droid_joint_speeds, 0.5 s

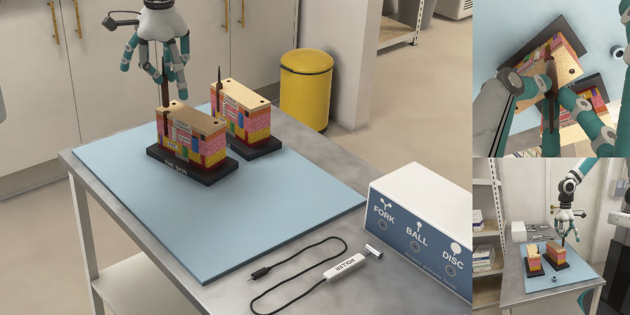R joints 22 23 116 0 41 -12, 497 -174 211, 0 0 -100, 98 -18 0, 10, tips 0 -13 146, 91 -29 144, 8 10 147, -7 10 146, -89 -29 145. Torso joints 821. Base. Camera -431 -963 793, 70 46 -54, 55 -84 0

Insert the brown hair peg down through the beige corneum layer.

[0.01, 0.01, 0.01, 0.00, -0.02, -0.03, 1.00, 0.000, 0.000, 0.000, 0.000, 0.000, 0.000, 0.000, 0.000, 0.000, 0.000, 0.000, 0.000, 0.000, 0.000, 0.000, 0.000, 0.000, 0.000, 0.000]
